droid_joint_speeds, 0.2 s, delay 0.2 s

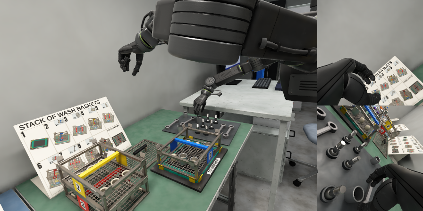R joints 61 52 -87 66 123 -45 -93, 562 -296 74, 21 -4 -98, 18 98 0, 44, tips 13 11 104, 20 67 106, 5 68 105, -9 34 56, -18 32 50. L joints 114 71 -102 120 53 -59 61, 560 279 429, 37 0 -93, -93 0 -37, 26, tips 13 -20 104, 20 -58 105, 6 -59 105, -9 -34 56, -18 -33 50. Torso joints 859. Base. Camera 97 729 502, 58 -75 -31, -80 -59 -8

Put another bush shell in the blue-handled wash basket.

[-0.14, -0.14, 0.09, -0.24, 0.04, -0.01, -0.18, 0.44, 0.000, 0.000, 0.000, 0.000, 0.000, 0.000, 0.000, 0.000, 0.000, 0.000, 0.000, 0.000, 0.000, 0.000, 0.000, 0.00, 0.00, 0.00, 0.00, 0.00, 0.00, 0.00, 0.68, 0.000, 0.000, 0.000, 0.000, 0.000, 0.000, 0.000, 0.000, 0.000, 0.000, 0.000, 0.000, 0.000, 0.000, 0.000, 0.000, 0.000, 0.000, 0.00]
